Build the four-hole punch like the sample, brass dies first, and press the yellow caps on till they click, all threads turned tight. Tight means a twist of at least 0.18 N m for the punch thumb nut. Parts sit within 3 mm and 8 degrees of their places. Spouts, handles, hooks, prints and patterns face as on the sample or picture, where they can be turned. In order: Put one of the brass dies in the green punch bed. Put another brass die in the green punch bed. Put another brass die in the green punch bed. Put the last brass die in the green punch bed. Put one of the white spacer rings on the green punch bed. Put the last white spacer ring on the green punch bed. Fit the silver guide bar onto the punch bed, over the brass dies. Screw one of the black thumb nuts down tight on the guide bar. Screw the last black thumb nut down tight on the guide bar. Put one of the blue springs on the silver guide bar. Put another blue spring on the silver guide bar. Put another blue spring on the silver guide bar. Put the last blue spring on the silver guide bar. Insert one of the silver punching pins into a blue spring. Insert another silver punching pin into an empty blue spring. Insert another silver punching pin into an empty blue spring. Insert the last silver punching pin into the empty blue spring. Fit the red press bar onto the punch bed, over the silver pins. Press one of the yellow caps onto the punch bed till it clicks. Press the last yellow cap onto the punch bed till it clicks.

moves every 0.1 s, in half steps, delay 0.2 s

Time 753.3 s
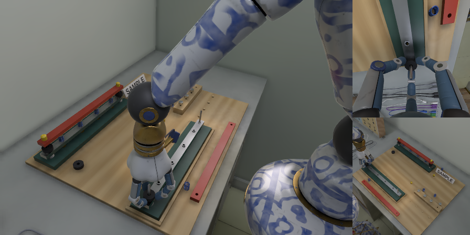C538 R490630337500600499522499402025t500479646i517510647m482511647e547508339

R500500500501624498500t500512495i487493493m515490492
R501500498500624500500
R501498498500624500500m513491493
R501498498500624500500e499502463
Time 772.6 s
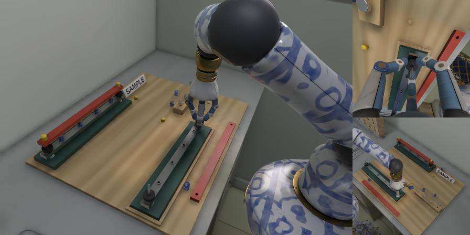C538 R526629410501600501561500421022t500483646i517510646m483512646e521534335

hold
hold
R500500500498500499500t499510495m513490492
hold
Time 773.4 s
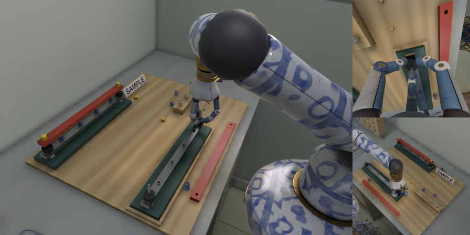C538 R526629410501600501534501406022t500483646i517509646m484511646e519537334

R498500495500440500500i501501500m499501500
R499500497500410500500t500499500i501501500m498502500e517472511
R501500498498388499500t500499499i501501499m497502500
R500500500500378500500t500495499i503502499m496502500
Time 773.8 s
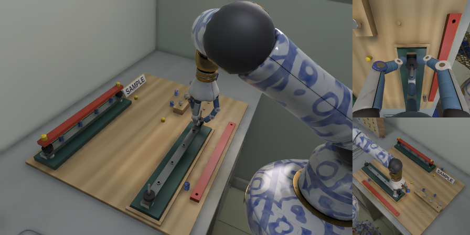C538 R525629410501600501567500426027t500480647i520511647m483512646e521533334

R500498500499376502500i503502500m497500500e531460520
R502498501500376500500i503502500
R502498501500376500500i501501500
R500500500500378500500i499500500m499500500
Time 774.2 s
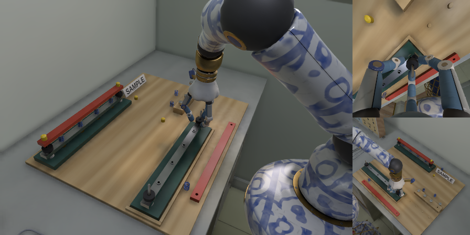C538 R525629409501600501600499505034t500475646i523513646m479513646e527525338

R500500500500378500500
R500500500500376500500e534470524
R502498501499376502500
R503498499499378502500
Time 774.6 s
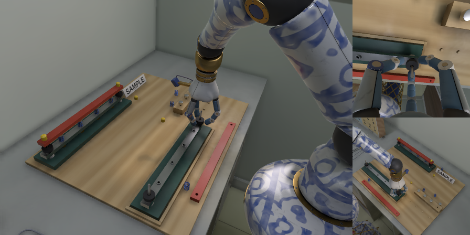C538 R525629409501600501560498580035t500475646i522513646m478513646e535518344

R500498500500378500500
R500500500500378500500
R500500500500378500500e529484524
R502498501500376500500
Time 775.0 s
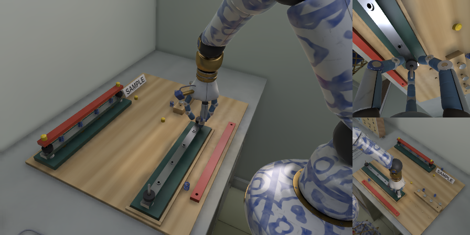C538 R525629409501600501476500597035t500475646i522513646m478513646e542513350

R500498500500376500500
R500500500500378500500
R500500500500378500500
R500500500500378500500
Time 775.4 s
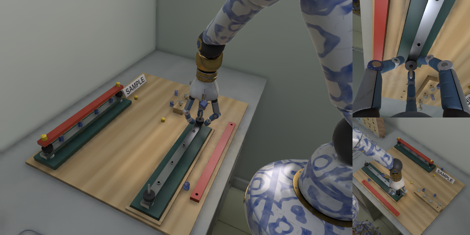C538 R525629409501600501410500543035t500475646i522513646m478513646e549510355

R500498500500378500500e523494519
R502500501500378500500
R501500498500378500500
R500500500500376500500
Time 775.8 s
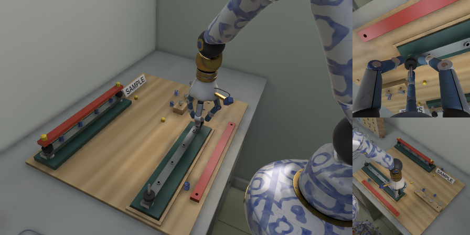C538 R525629409501600501410501457035t500475646i522513646m478513646e554508359

R500500500500378500500
R500500500500378500500
R502498501500384500500
R500498500500426500500
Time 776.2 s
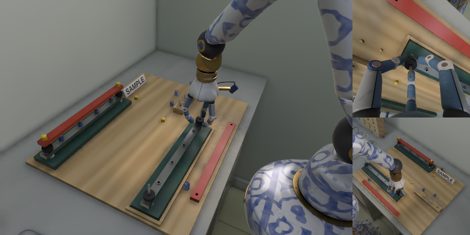C538 R525629409501600501476501403035t500475646i522513646m478513646e559507364

hold
R500500500498496499500
hold
hold
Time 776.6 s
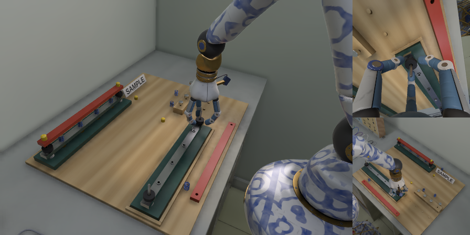C538 R525629409501600500509500400035t500475646i522513646m478513646e561507365

R500500500502504501500t500502500i499499500m502499500
R500500500502512501500t500504500i497498500m504498500e494500493
R500500500500534500500
R500500500500558500500t500504500i497498500m504498500
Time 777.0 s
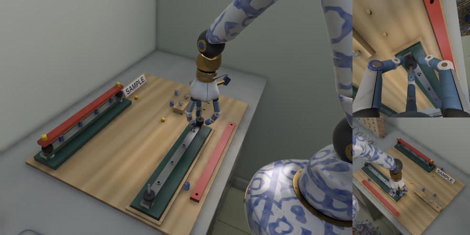C538 R525629409500600500505500400031t500477646i521512646m480512646e561507365

R500500500500588500500t500499500i497498500m504497500
R501500498500610500500i497498500
R500500500500622500500i496498500m499500500e474504477
R500500500500624500500
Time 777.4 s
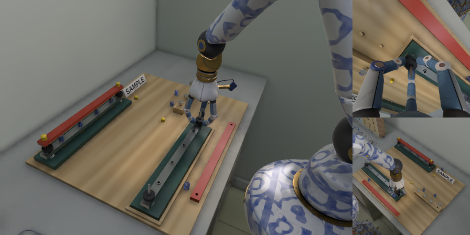C538 R525629409500600500449500414026t500477646i518510646m483511647e558507362

R500500500500624500500i499500500
R500500500500624500500t500503499i496498498m506495498
R499500502500624500500t500508497i490495495m512493495e471510476
R500500500500624500500t500510496i486493493m515491492
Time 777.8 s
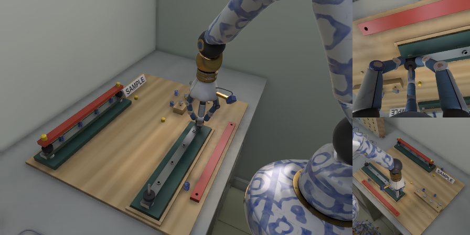C538 R525629409500600501401501485025t500477646i517509646m482511647e553508358

R500500500498626499500
R500498500498624499500
R501498498500624500500i487495493e466514472
R501498498500624500500m514491493
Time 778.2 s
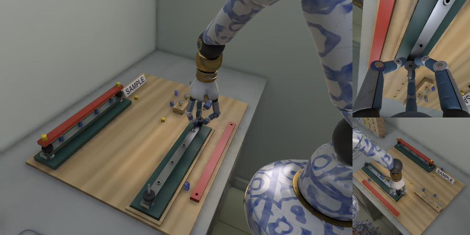C538 R525629409501600500427501568022t500480645i516507646m484510646e547511353

R501500498500624500500
R501500498500624500500
R501498496500624500500e463524469
R501498496498624499500
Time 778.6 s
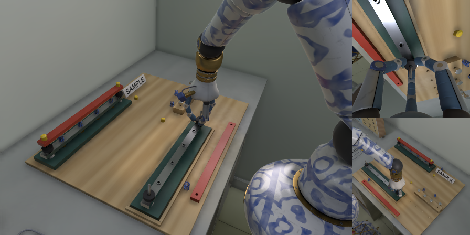C538 R525629410501600501507499600022t500481645i516507646m484511646e540514348

R499500497498624499500
R499500497500624500500i485495493m513489492
R499498497500626500500e463536469
R500500496500626500500
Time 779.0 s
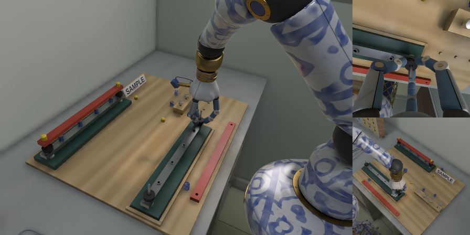C538 R526629410501600501582499557022t500481645i517508646m484511646e532520342

R500500496498624499500t500506498
R497498497498624499500
R497500497498624499500e466544476
R497500497500626500500
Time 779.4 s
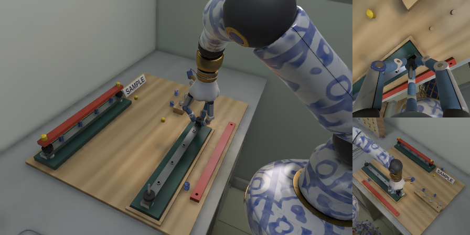C538 R526629410501600501596499472022t500481645i517508646m484511646e525528337

R497500497500626500500
R497500497500616500500t500506497i485496493
R497500497498574499500e484526492
R496500499498530499500
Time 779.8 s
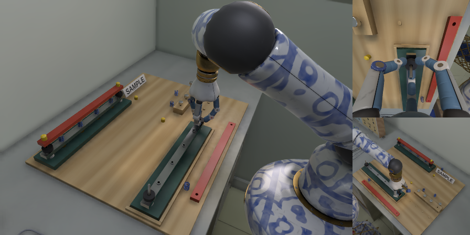C538 R526629410501600502540501408022t500480645i517508646m485510646e519536333

hold
Ri484497493m512491493
R500500500500500500500
hold
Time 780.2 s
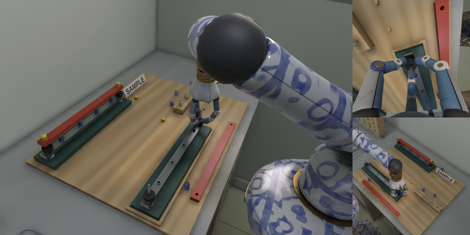C538 R526629410502600501526501404022t500480645i517508646m485510646e518538333

hold
hold
R500500500500500500500
hold
hold
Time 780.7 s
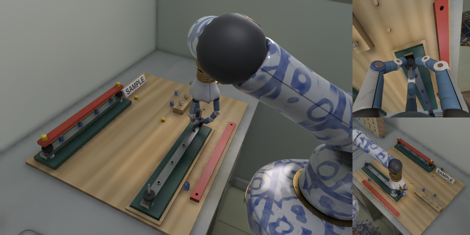C538 R526629410502600502526501403022t500480645i517508646m484510646e518538333

hold
Ri486495493m513492493
R496500499500492500500t500503499i493498497m506496497
R494498498499484502500t500499500i500501500m500500501
R494498498497464501500i501501500m499500500
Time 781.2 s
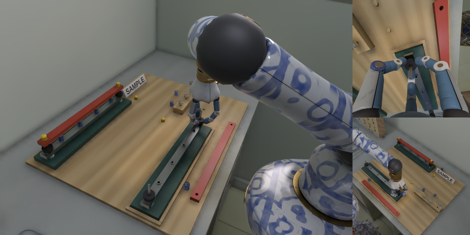C538 R526629410502600502525501403022t500480645i517508646m484510646e518538333

R496500499498440499500t500499500i500501500m498501500
R500502500500410500500t500498499i500500499m497501499e515474510
R502500501500388500500t500498500m497502500
R502500501500376500500t500499500m498501500
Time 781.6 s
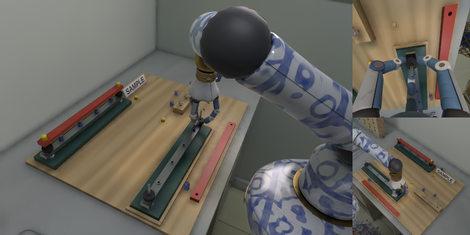C538 R525629409501600501554500416027t500478646i520511647m483510646e521534334

R500500500500376500500t500501500
R500500500500376500500t500501500e531462520
R500498500500374500500
R500498500500374500500
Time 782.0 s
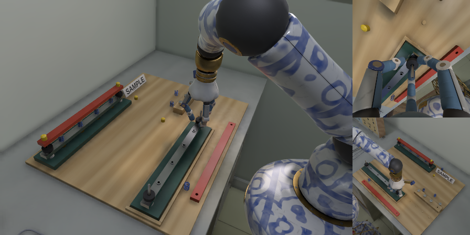C538 R525629409501600501599499487029t500477645i520511646m481512646e527526338

R501498498499374502500e534464524
R500500500499376502500t500499500i502501500m498501500
R500500500500376500500t500498501i502502500
R500500500502376501500
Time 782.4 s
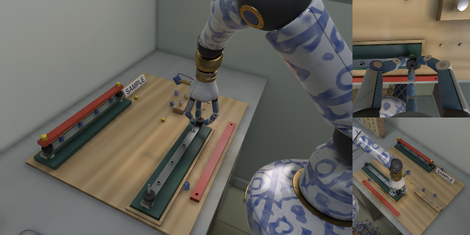C538 R525629409501600501571499570029t500478645i520510646m480512646e534519343

R502498501502376501500
R502498501500376500500t500499500
R500498500500376500500t500499500e531482525
R500500500500376500500
